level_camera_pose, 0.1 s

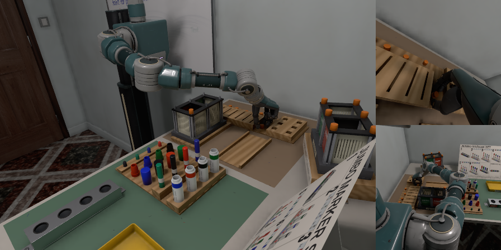R 252 464 859, 0 100 0, 85 0 52, 26, tips 14 26 125, 24 66 125, 6 67 126, -10 40 66, -22 39 60. Base. Camera 490, -4 46 89, 100 8 0
R563616465500600500585500552026t500500500i500500500m500500500r500500500l500500500 B500500500

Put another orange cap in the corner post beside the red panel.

R563617465500600500585500552026i500501500
